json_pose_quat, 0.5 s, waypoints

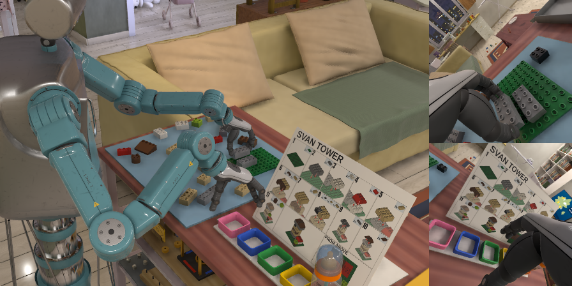R 467 -322 989, 0 0 -100, 100 0 0, 96, tips 15 -12 123, 21 106 124, 4 106 125. L 623 146 857, 0 0 -100, -94 -33 0, 58, tips 15 -11 125, 21 -84 125, 4 -84 125. Base. Camera 114 -1454 1852, 22 84 -50, 97 -25 1
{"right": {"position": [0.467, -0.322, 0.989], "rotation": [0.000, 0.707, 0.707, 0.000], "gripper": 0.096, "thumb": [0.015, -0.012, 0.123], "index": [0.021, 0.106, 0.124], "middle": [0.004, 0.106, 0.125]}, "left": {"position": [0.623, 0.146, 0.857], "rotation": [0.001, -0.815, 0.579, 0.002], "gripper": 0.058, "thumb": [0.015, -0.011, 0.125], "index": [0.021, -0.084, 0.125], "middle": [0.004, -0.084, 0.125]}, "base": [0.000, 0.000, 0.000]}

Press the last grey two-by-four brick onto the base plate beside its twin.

{"left": {"position": [0.624, 0.144, 0.852], "rotation": [0.002, -0.816, 0.578, 0.001], "gripper": 0.043, "thumb": [0.017, -0.038, 0.120], "index": [0.021, -0.067, 0.123], "middle": [0.004, -0.074, 0.123]}}
